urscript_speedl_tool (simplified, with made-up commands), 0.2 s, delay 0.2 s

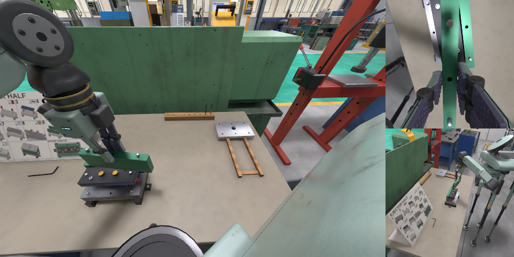R -210 268 205, 0 100 1, 12 -1 99, 20. Base. Camera 504, 0 67 74, 100 0 0

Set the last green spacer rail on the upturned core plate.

speedl(in_tool([0.019, -0.037, 0.075, -0.01, 0.00, -0.05]), a=5)
rq_move(255)
set_base([0.000, 0.000, 0.00])
